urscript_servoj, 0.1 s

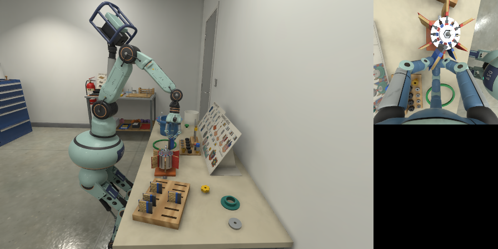R joints 11 14 112 -20 48 -150, 395 -149 183, -7 -27 -96, -89 45 -6, 3, tips 0 -13 146, 5 5 144, -7 5 144. Torso joints 247. Base. Camera 407 -1137 612, 7 94 -33, 100 -6 5
servoj([0.1895, 0.2429, 1.9497, -0.3436, 0.8453, -2.6213])
rq_move(250)
set_thumb([0.000, -0.013, 0.146])
set_index([0.005, 0.005, 0.144])
set_middle([-0.007, 0.005, 0.144])
set_torso([0.247])
set_base([0.000, 0.000, 0.0000])

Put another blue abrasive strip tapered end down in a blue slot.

servoj([0.1892, 0.2513, 1.9540, -0.3473, 0.8336, -2.6149])
rq_move(255)
set_thumb([0.000, -0.002, 0.140])
set_index([-0.006, -0.004, 0.136])
set_middle([0.002, -0.002, 0.138])
